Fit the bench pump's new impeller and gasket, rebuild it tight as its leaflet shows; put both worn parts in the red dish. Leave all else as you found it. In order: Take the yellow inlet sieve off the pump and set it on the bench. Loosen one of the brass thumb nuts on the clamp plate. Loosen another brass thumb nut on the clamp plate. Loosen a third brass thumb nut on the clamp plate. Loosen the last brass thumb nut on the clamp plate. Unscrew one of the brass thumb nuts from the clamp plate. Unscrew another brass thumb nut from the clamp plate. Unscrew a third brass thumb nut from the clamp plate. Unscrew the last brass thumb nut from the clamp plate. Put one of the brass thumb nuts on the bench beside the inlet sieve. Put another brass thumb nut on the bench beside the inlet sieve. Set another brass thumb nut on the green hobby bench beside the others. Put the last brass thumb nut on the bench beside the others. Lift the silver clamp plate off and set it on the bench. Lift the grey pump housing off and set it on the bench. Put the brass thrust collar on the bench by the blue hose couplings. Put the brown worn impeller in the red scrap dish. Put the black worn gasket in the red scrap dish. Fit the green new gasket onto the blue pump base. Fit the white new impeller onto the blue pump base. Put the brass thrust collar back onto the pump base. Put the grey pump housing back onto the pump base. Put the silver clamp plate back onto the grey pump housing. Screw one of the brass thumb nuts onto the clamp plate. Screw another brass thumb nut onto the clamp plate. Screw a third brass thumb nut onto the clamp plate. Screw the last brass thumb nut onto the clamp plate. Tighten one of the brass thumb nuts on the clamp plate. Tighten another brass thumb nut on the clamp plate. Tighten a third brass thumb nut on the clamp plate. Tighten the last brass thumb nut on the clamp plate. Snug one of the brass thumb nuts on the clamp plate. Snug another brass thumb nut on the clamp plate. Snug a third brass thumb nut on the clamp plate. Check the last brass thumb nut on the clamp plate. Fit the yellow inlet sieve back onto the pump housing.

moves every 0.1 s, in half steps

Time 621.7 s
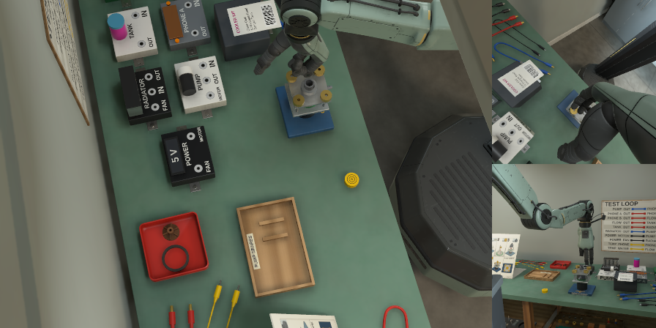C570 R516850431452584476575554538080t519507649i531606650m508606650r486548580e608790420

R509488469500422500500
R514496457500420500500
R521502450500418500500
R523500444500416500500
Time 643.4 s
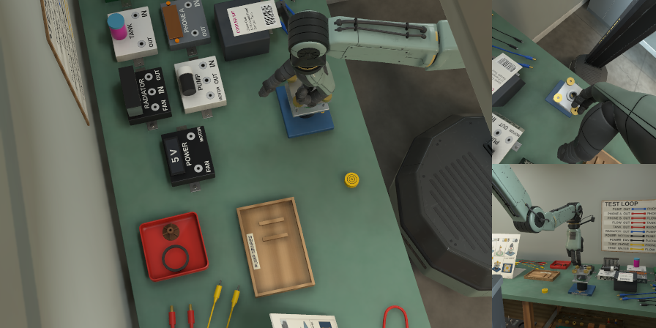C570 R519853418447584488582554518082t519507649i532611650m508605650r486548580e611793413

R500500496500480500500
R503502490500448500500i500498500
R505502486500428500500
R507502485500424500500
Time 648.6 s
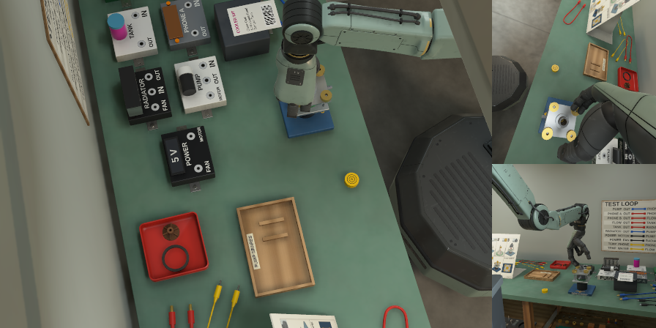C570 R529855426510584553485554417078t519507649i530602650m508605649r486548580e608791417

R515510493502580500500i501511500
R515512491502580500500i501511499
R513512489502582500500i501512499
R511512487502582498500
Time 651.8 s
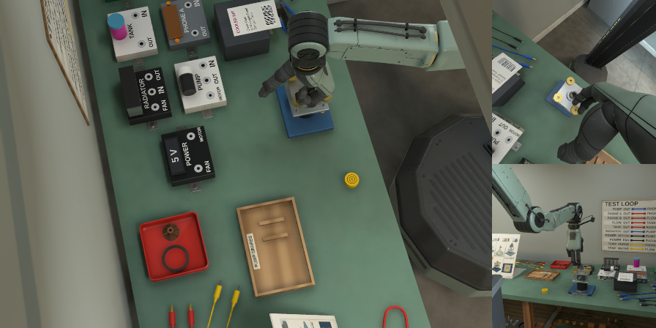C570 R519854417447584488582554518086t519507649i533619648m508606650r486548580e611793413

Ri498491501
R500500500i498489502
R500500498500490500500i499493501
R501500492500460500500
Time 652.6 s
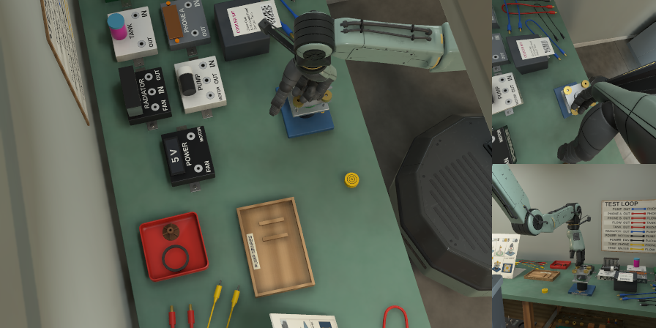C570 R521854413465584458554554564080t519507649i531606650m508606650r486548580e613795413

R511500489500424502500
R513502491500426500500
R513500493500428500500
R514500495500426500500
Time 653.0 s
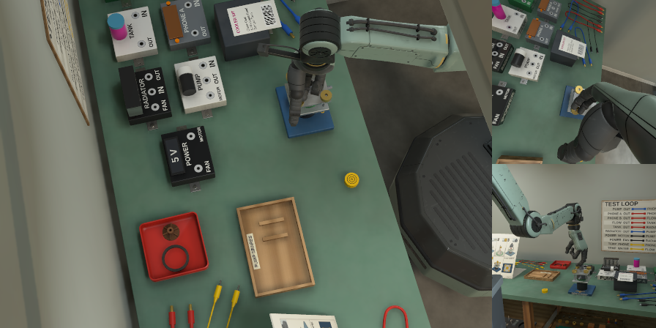C570 R525854411493584446510555583080t519507649i531606650m508606650r486548580e616797414

R514500497500426500500
R514500499500428500500
R516500501500428500500
R516500505500428500500
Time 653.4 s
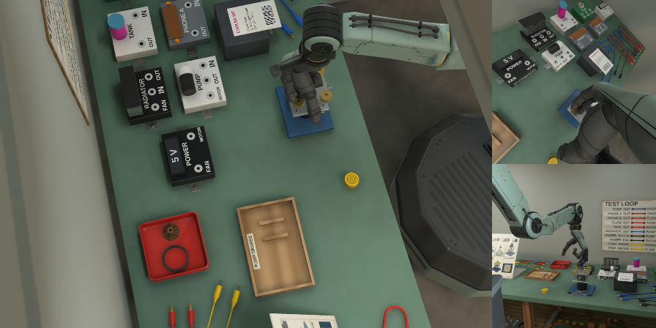C570 R530854411524584451464554576080t519507649i531606650m508606650r486548580e617797415

R513500507500426500500
R514500505500426500500
R511500507500426500500
R509500511498426500500
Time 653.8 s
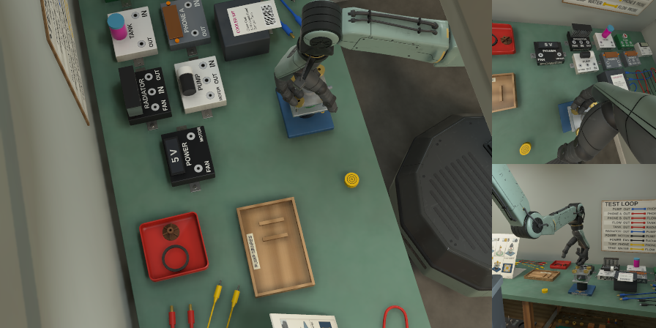C570 R534854414547584472428554544080t519507649i531606650m508606650r486548580e617797416

R509500513498424500500
R507500515500424502500
R505500516500424502500
R503500514500424500500
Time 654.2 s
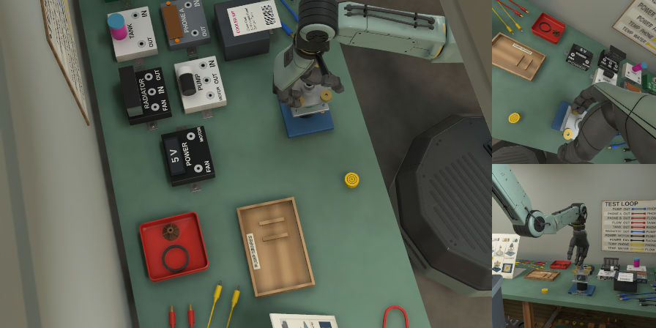C570 R535854418554584503416554496080t519507649i531606650m508606650r486548580e615796417

R501500514500424500500
R497500516500424500500
R497500516500422500500
R493498513500422500500
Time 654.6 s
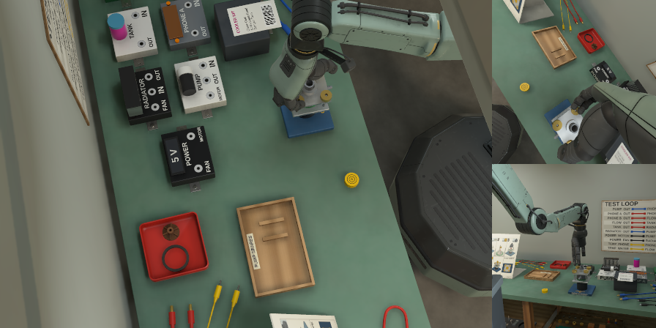C570 R534854422546584530430554454080t519507649i531606650m508606650r486548580e613794417

R491498511500422500500
R491500511500422500500
R489500509500422500500
R485500507500422500500
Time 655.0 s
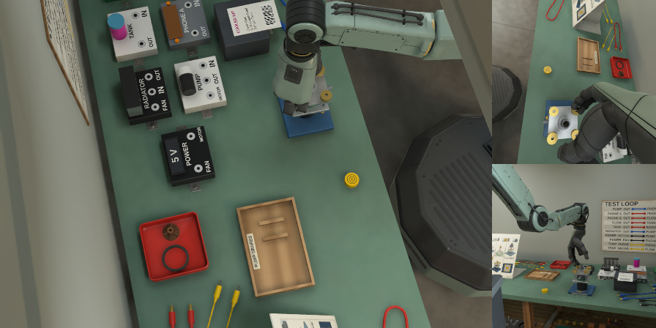C570 R530854426516584552475554420080t519507649i531606650m508606650r486548580e610792417

R484500505500422500500
R486500503500422500500
R486500501500422500500
R484500499500422500500
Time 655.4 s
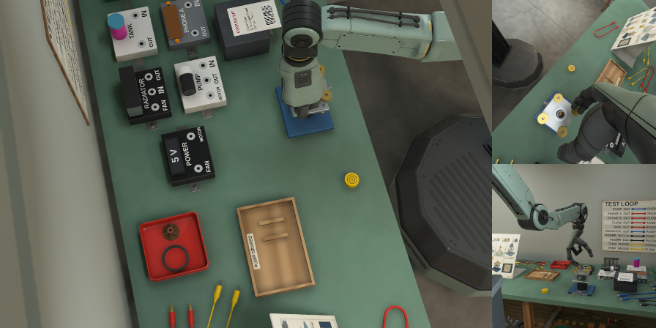C570 R526854426484584552525554420080t519507649i531606650m508606650r486548580e608791416

R484498497500422500500
R486498495500422500500
R487500491500422500500
R489500489500422500500
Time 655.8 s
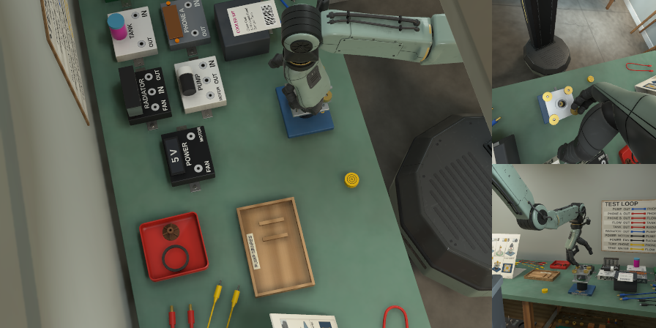C570 R521854424457584533566554449080t519507649i531606650m508606650r486548580e608791415

R491500489502422500500
R493506491502440500500
R496514496500472500500
R502514502500512500500
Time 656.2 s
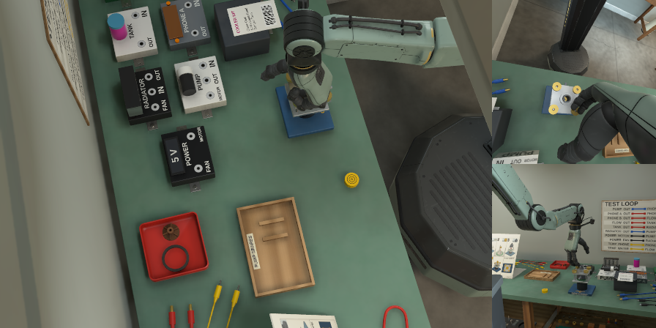C570 R520855422448584517580554474079t519507649i531604650m508606650r486548580e609791414

R503514508500552500500
R505512512500574500500
R507510511500580502500i500505500
R511510509502582502500i500506500m500501501
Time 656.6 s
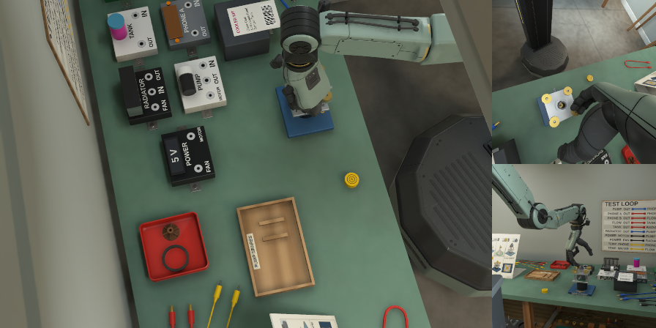C570 R522855425462584538560554441077t519507649i531601650m508605649r486548580e607790415

R511510509502582502500i500507500
R513510507502582502500i500508500
R516510503502582502500i500509500
R516510503502580502500
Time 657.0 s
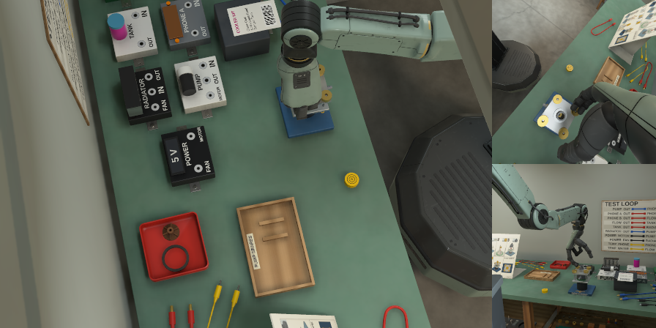C570 R527855426495584554509554416077t519507649i530602650m508605650r486548580e608790416

R514510499502580500500i501510499m500502501
R514510497502582500500i501510499
R516510495502582500500i501511499
R515512491502582500500i501511499
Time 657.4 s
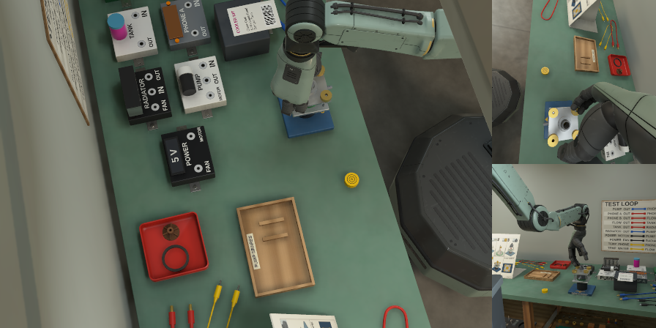C570 R532855425526584547459554426078t519507649i531603650m508605650r486548580e610792417

R513512489502582500500i501511499
R511510489502580498500i501512499
R509510487502580498500
R507512485502582498500i501512499
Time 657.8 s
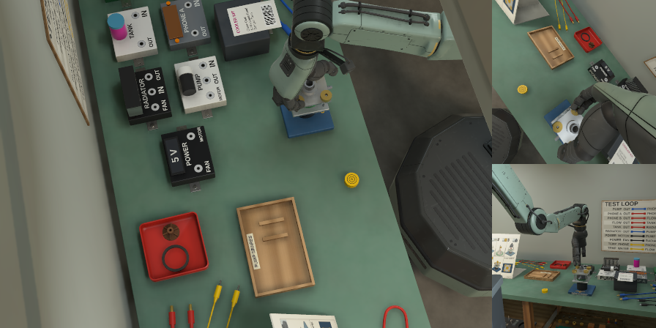C570 R535855422548585523424553463079t519507649i531604650m508605650r486548580e613794418

R505512484502582498500m501502500
R501512484500580496500
R499512484500578496500i501513499
R497512484500578496500m500502500
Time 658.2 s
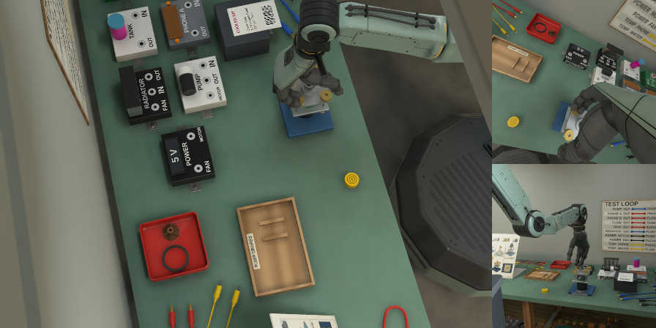C570 R535855417553585491416553512079t519507649i531604650m508606650r486548580e616796417

R495512484500578496500
R493512483500578496500i501514499
R491512485500578496500
R489512489500576496500m501502500
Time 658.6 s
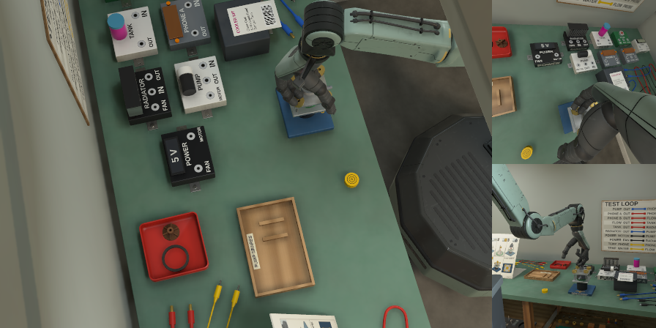C570 R533855413539584463437554557080t519507649i530605650m508607650r486548580e617798416

R489512491500576498500i501514499
R487512493498576498500
R486512495498574496500m500501500
R486514497498574496500i502514498
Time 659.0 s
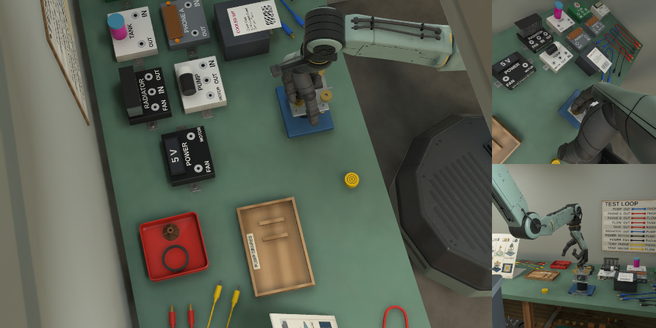C570 R529855411517585449472553580080t519507649i530605650m509607650r486548580e618798415

R486514499498576498500m500499500
R486514503496576498500i503514498
R488512505496576498500m499498500
R487512507496576498500m499499500
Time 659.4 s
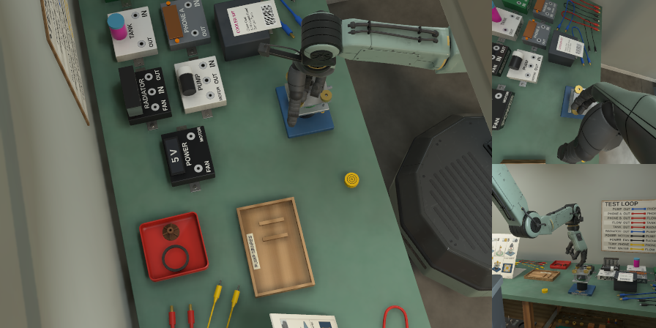C570 R524855411482584449525554580079t519507649i530606650m508605650r486548580e616797413

R487514509496576498500
R489514511498578498500
R491514511498578498500i503514498
R493514513496578498500
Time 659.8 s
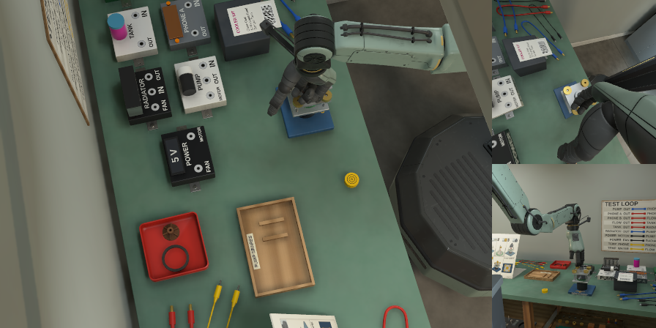C570 R520855414457584467565554553079t519507649i531605650m508605650r486548580e613795413

R497514516496578500500
R497512516498576500500
R499504512498552500500
R501494506
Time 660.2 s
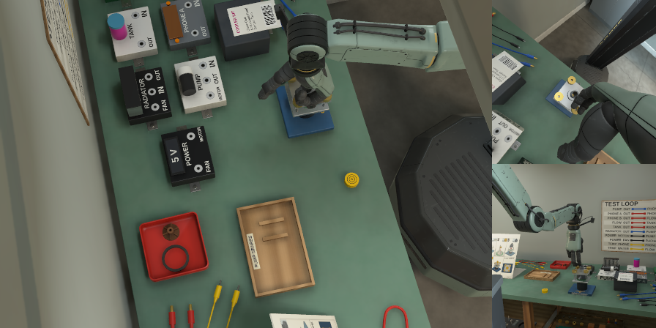C570 R519854417447584488582554519081t519507649i532609649m508605650r486548580e611793413

R504492502i501512499
Ri499499501
Ri498493501
Ri498490501
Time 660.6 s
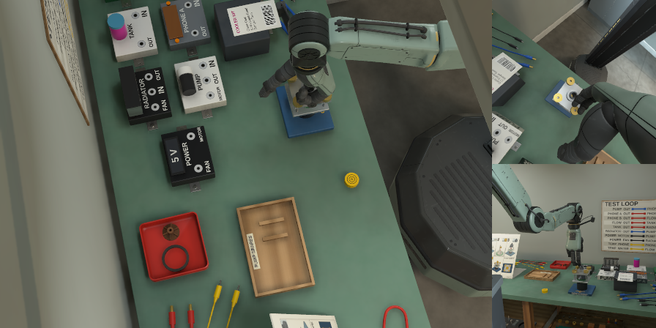C570 R519854417447584488582555519083t519507649i531612649m508605650r486548580e611793413

Ri499492501
hold
Ri500497500
hold
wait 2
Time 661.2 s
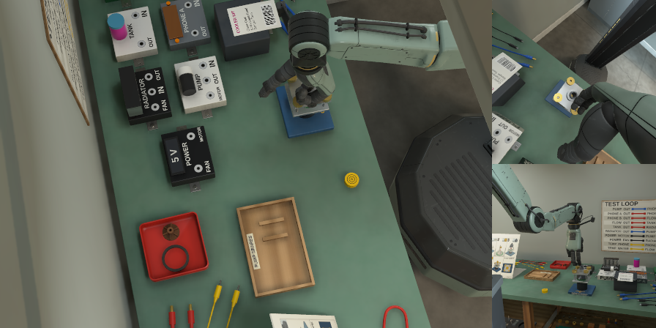C570 R519854417447584488582555519079t519507649i531605650m508605650r486548580e611793413

R500492496500482500500
R501484494500462500500
R505482492500446500500
R509484493500432500500
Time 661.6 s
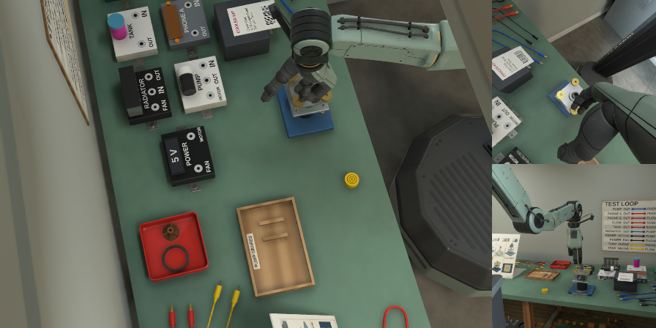C570 R520851416452584475574555539079t519507649i531605650m508605650r486548580e612794413

R518488502500428500500
R527496516500432500500
R532500527500434500500
R537500534500434500500
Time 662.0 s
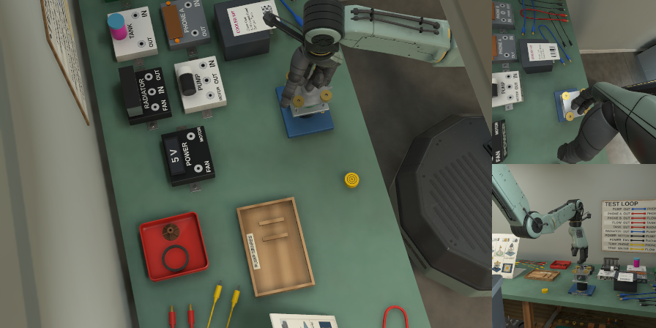C570 R526849418472584453544555572079t519507649i531605650m508605650r486548580e617798416

R541500538500434500500
R541500538500434500500
R539502536500434500500
R535502529500432500500
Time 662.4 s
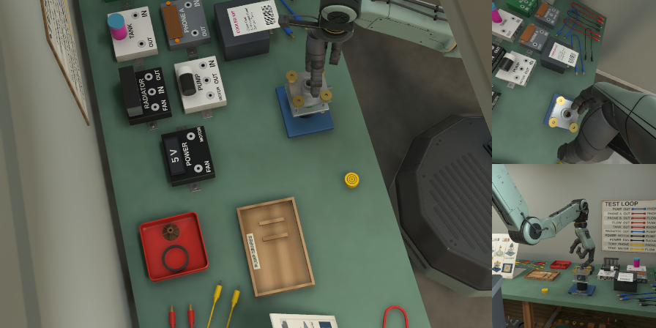C570 R536849426498584445502555584079t519507649i531605650m508605650r486548580e624802420

R528504521500430500500
R521508512500430500500
R514510505500438500500
R510510503500452500500
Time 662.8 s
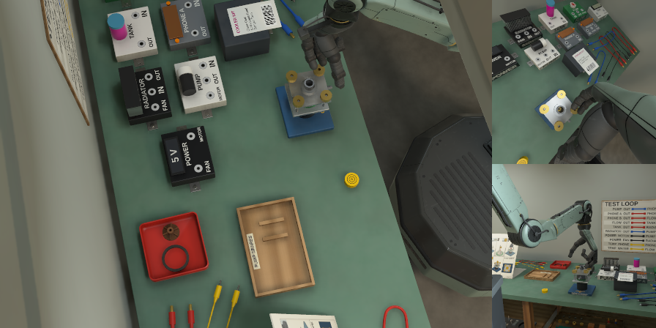C570 R542851429526584452460555574079t519507649i531605650m508605650r486548580e626803422

R506506503500472500500
R502502502500490500500
R500500500
hold
hold
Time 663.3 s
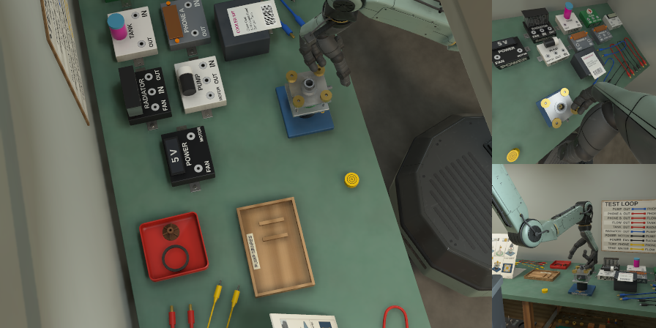C570 R543852430532584455451555568079t519507649i531605650m508605650r486548580e627803422

hold
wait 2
R502514502
R500528502502504500500
R494520499502532500500
